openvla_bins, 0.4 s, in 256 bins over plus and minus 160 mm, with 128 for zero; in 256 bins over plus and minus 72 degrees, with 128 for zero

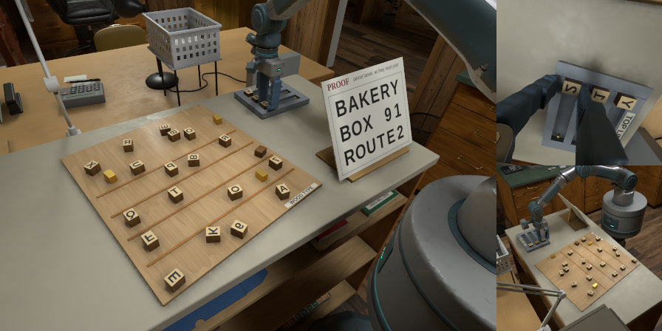R 51 -208 971, -2 77 64, -55 -54 64, 37. Base. Camera 514, 3 -75 -66

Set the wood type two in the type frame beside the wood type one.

127 118 119 128 128 128 95 128 128 128
